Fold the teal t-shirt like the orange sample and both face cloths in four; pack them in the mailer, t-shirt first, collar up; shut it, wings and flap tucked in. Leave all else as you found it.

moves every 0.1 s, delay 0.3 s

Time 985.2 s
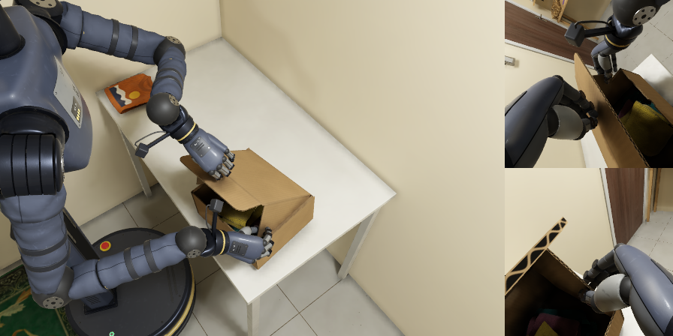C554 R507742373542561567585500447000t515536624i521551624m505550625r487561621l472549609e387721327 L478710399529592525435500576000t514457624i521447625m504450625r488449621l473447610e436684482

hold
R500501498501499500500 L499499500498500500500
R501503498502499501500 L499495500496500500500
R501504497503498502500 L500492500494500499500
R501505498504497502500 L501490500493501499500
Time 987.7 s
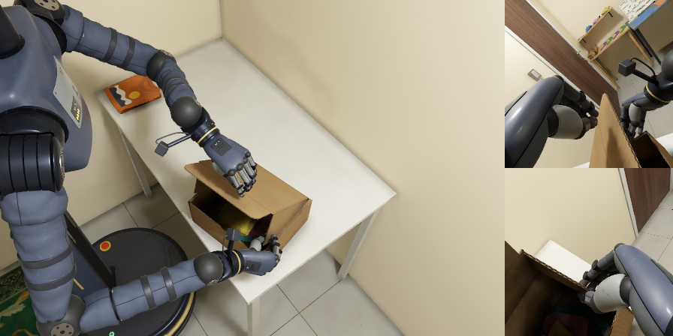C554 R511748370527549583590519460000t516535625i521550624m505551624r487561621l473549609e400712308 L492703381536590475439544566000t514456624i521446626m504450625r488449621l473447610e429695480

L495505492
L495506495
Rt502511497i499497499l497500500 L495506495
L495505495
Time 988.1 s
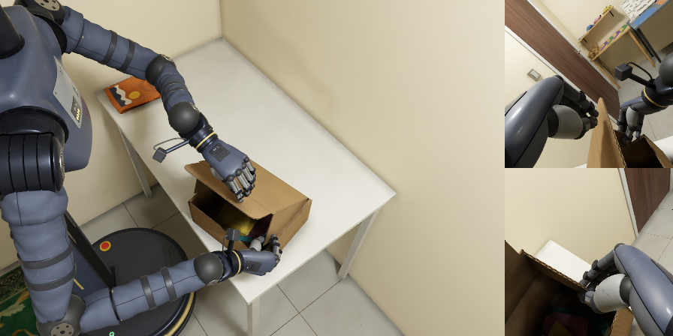C554 R511748370527549583590519460000t516535625i521550624m505551624r487561621l473549609e399712308 L491704377537590475438544565000t514456624i521446626m504450625r488449621l473447610e429696477

L495505495
L495507495501500499500
L495507495
Rl496501501 L495508496501500499500
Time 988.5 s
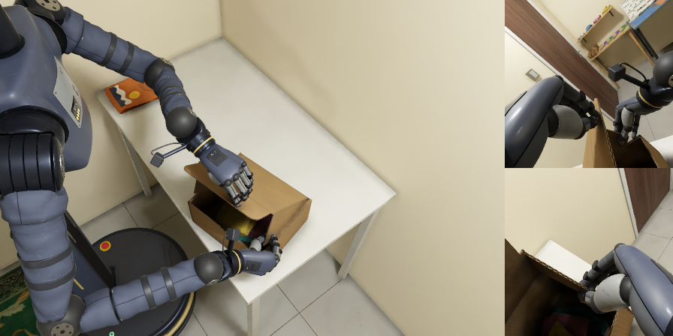C554 R511748370527549583590519460000t515535625i520550625m505551624r487561621l473549609e400712308 L490706376537590475438544565000t514456624i521446626m504450625r488449621l473447610e428697476

L496508496
L496509497502501499500t501493498i499504498m501502499
Rt504511497l494502501 L496509497t502486495i499508497m501504499
L497510497t503480491i499512495m501506497
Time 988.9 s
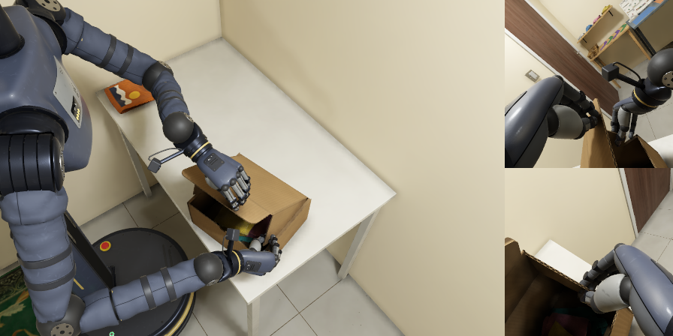C554 R511748370527549583590519460000t515535625i520550625m505551624r487561621l474549609e399712308 L488709374538589476438544565000t514456624i521446626m504450625r488449621l473447610e427699474

L498510497501500500500
Rm500496498l492502501 L498510498502500499500
L498510498t503483492
L498511498503500498500
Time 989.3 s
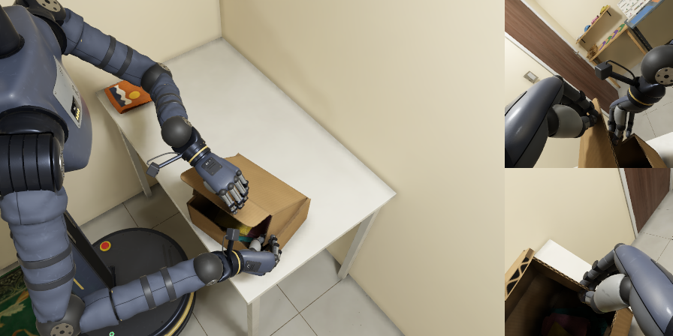C554 R511748370527549583590519460000t515535625i520550625m505551625r487561621l474549609e399712308 L487711373539589477439544566000t514453623i521446625m504449625r488449621l473447610e426700473

L498511498505500496500
L498511498506500495500
L498511498506500495500
L498512498506499495500
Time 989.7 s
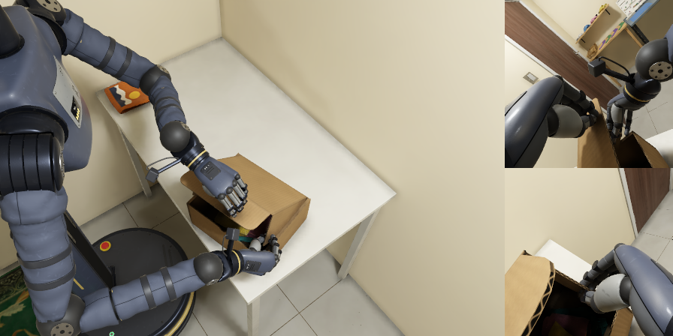C554 R511748370527549583590519460000t515536625i520550625m505551625r487561621l474549609e399712308 L487714373542589480441544568000t514452623i522446626m504449625r488449621l473447610e425701473

L499511499506499495500e503497499
hold
L500505500
Rt505512497l491502500
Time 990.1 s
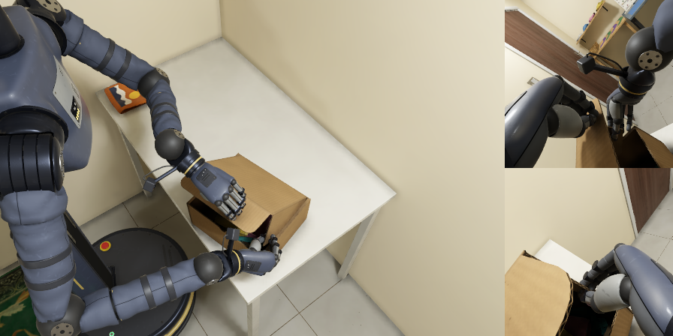C554 R511748370527549583590519460000t515536625i520550625m505551625r487561621l474549609e400712308 L486716372548587486443543570000t514452622i522446626m504449625r488449621l473447610e424703471

hold
L500504500501500500500
L499506499503500498500t503487494i499510496m500505497
L497509498505499496500t501497498i499505498m500503499
L497511498505499495500t501502500i500502499m499501500
